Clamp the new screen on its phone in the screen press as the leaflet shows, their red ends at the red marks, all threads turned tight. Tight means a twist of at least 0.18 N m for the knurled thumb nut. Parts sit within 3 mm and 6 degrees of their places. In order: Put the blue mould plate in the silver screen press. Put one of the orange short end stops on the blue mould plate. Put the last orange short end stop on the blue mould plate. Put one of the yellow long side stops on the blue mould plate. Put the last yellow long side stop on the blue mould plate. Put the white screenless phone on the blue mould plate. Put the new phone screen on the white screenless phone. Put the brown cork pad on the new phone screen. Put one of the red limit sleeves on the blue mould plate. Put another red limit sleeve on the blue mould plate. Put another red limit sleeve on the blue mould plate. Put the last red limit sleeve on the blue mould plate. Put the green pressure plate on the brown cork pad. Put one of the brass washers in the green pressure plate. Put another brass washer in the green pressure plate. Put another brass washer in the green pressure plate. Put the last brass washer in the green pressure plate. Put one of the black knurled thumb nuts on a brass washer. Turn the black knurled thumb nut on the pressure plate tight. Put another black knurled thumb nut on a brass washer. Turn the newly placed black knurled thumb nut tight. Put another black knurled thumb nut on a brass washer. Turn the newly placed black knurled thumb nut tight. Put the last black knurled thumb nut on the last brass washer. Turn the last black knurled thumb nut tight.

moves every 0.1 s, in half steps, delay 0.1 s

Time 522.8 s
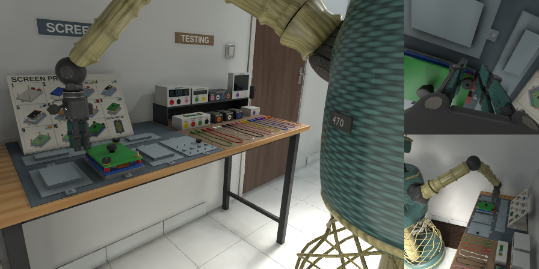C517 R401572451501600500432500573029e486430463

R542496530
R547498536
R532498533
R513498526
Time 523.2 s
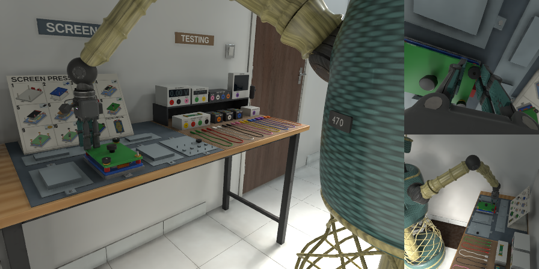C517 R407572456499600500432500573031e490427467

R488498507
R467500485
R459500469e476518480
R457500463e474518475
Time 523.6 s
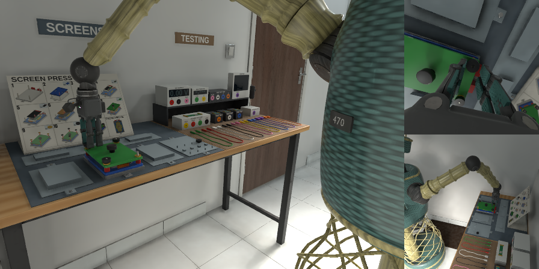C517 R407572458500600500432501573031e490428468

R468500464e481512474
R489500473e492500481
R512498490e505490496
R533496512e517482512
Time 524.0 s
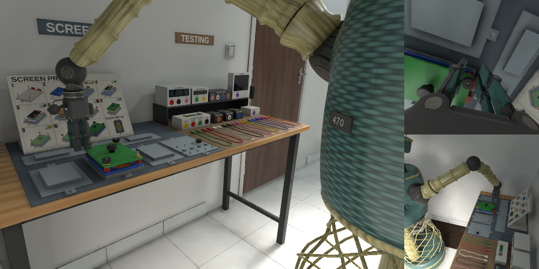C517 R401572452501600500432501573029e486430463

R542498530e523482522
R547500536e525484528
R535498534e520490528
R513498526e508500519
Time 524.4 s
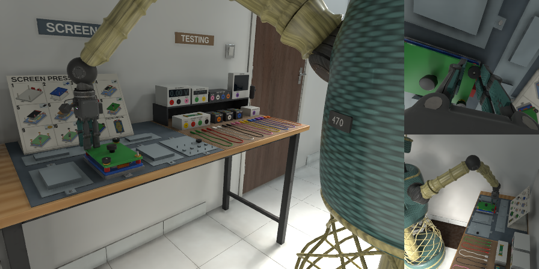C517 R407572457499600500432499573031e490427467

R488498507e494510505
R467500485e483518488
R459502469e476520476
R456500461e475516469
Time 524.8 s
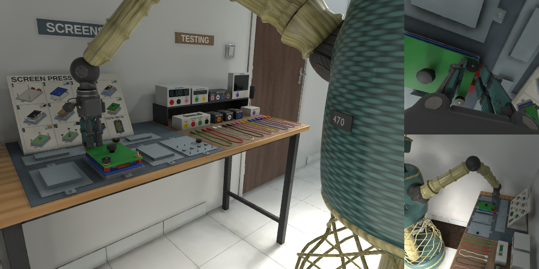C517 R407572458500600500432501573031e490428468

R468500464e479510471
R490500475e492500481
R515498490e505490496
R533496512e517482512
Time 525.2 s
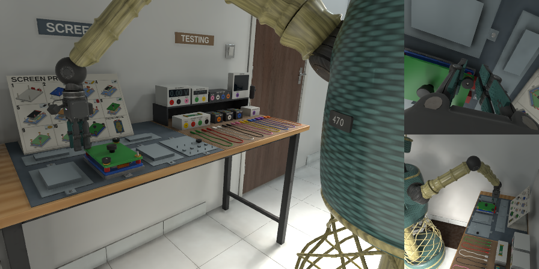C517 R401572452501600500432501573029e486430463

R541498529e523482522
R547500536e525484528
R532498533e519490526
R514498524e508500519
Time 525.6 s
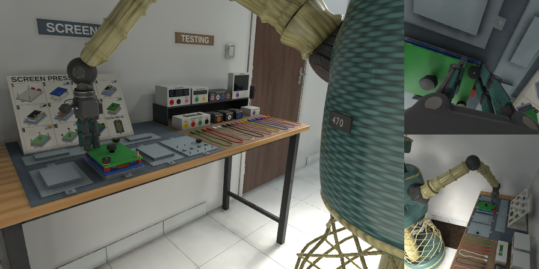C517 R407572457499600500432499573031e490427467

R489498509e497510505
R469500487e483516488
R459500469e476518476
R456500461e474516467
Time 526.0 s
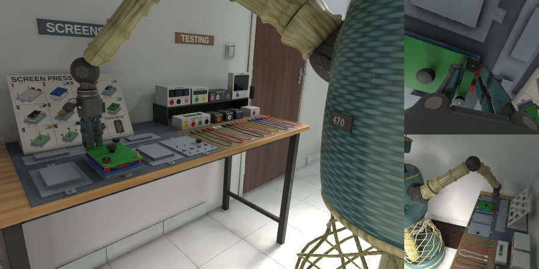C517 R407572459501600500432501573031e490428468

R465498466e480512472
R479498484e489506486
R492498496e497502497
hold
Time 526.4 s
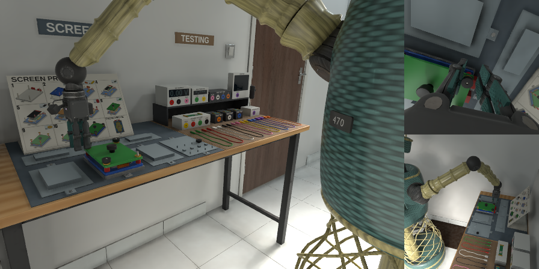C517 R400572452501600500432501573030e486431464

hold
R505498493501500502500
R512498490
R528498503
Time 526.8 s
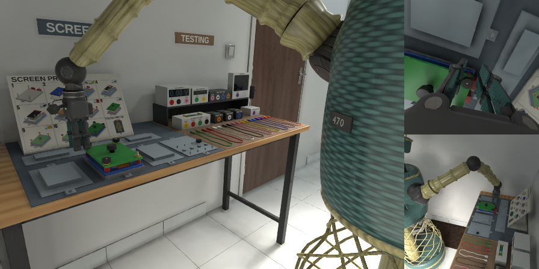C517 R400572452500600500432500574029e486431463

R539498523
R549498535
R543498537
R523496528
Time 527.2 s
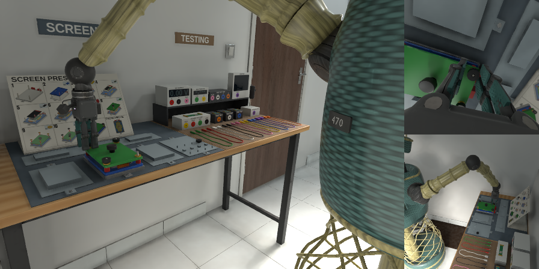C517 R407572456499600500432499573031e489427466

R500496516
R475498494
R461502475
R455502464
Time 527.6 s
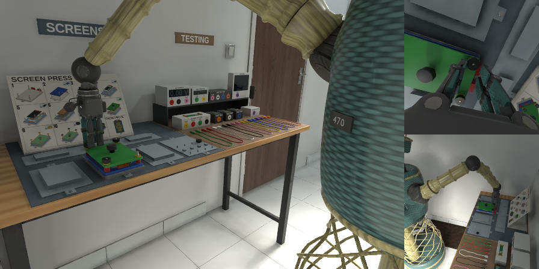C517 R408572459500600500432500573030e490428468

R461502462
R480500469
R505500483
R527498504
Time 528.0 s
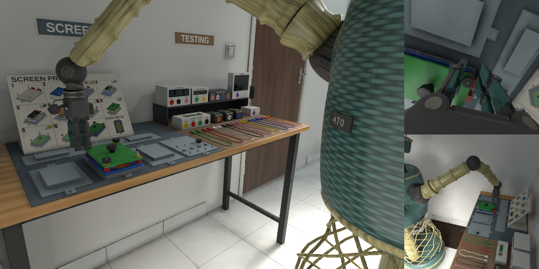C517 R400572452501600500432500574029e486430463

R539498523
R546496535
R542496536
R521496529e515498529
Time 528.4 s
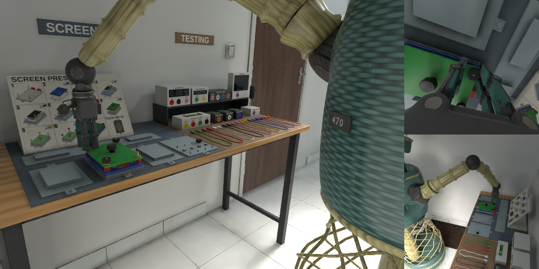C517 R406572455499600500432499573030e489427465

R499496514
R475498494
R464502478
R476500476
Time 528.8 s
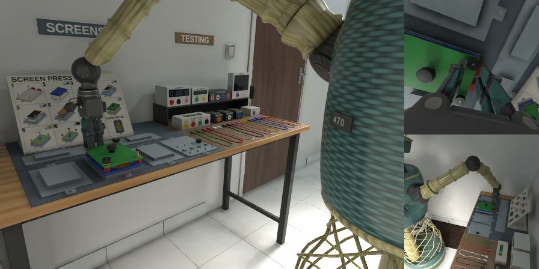C517 R408572460500600500432500573030e490428469

R493500485
R504500492
hold
hold
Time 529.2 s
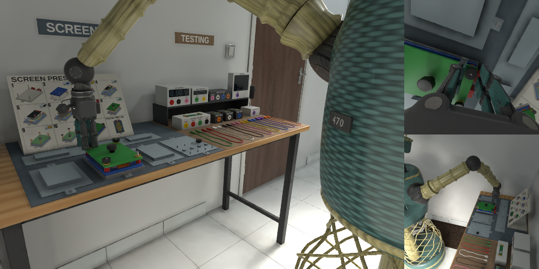C517 R405572456500600500432500574029e489429466

hold
R500498500500518500470
R500498500500538500500
R502498499500544500500
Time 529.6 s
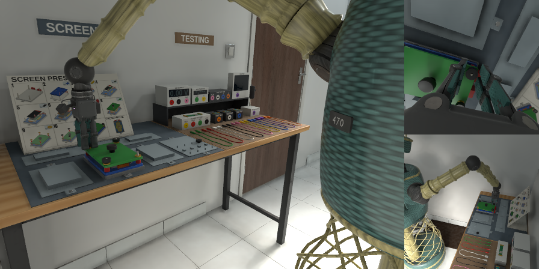C517 R405572456500600500436500577029e488428465

R502500499500544500500
R502500499500546500500
R502500499500544500500
R502500499500532500500
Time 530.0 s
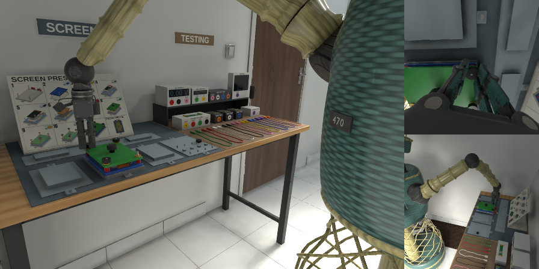C517 R405572456500600500465500594022e487426459

R500500500500498500500
hold
hold
hold
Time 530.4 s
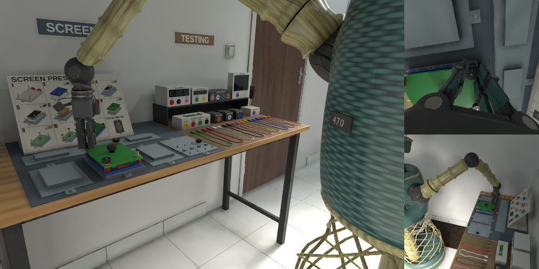C517 R405572456500600500472500596021e487426457

hold
R502498499500500500510
R502498499500500500508
hold
hold
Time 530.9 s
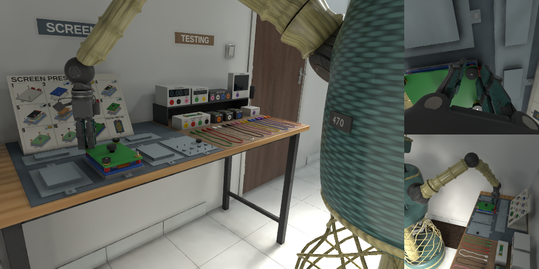C517 R405572456500600500472500596031e487426457

hold
R501490502
R505478503
R530472515500496500500
